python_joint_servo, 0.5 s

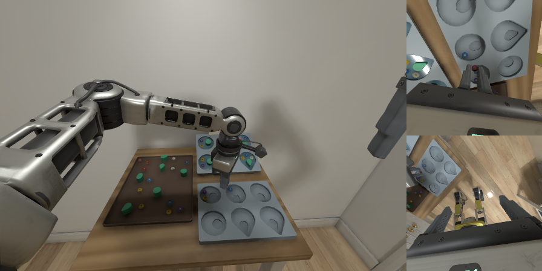R joints 141 37 -102 102 -47 101 -115, 344 -138 334, 0 0 -100, 0 -100 0, 110. L joints 101 33 -107 96 99 -79 -30, 463 133 66, -1 0 -100, -100 1 1, 14. Torso joints 330. Base. Camera 121 40 429, 78 39 -49, 44 -90 0
right.servo_j([2.454, 0.645, -1.775, 1.777, -0.819, 1.764, -2.008])
right.gripper.move(0.110)
left.servo_j([1.766, 0.575, -1.863, 1.667, 1.721, -1.380, -0.526])
left.gripper.move(0.014)
torso.move(0.330)
base.move(0.000, 0.000, 0.000)

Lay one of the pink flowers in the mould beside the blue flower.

right.servo_j([2.453, 0.646, -1.775, 1.778, -0.819, 1.763, -2.008])
left.servo_j([1.705, 0.433, -1.847, 1.475, 1.718, -1.364, -0.517])
left.gripper.move(0.013)
